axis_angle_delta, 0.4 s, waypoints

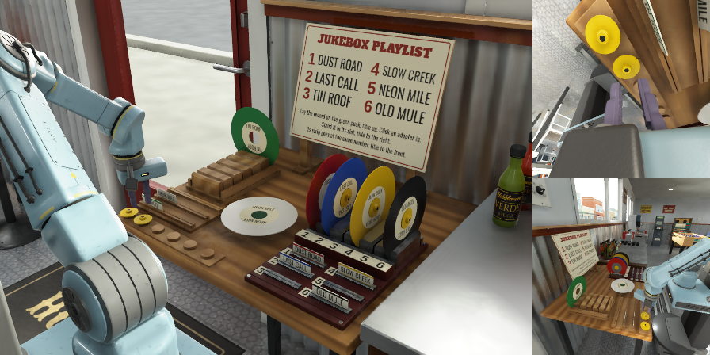R 363 386 68, 1 -2 -100, 93 -37 1, 21. Base. Camera -249 -561 647, 67 60 -44, 65 -76 -3

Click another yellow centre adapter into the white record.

position: 0.2 0.2 -3.9; rotation: 0.71 0.70 -0.05 1.0
base: 0.0 0.0 0.0
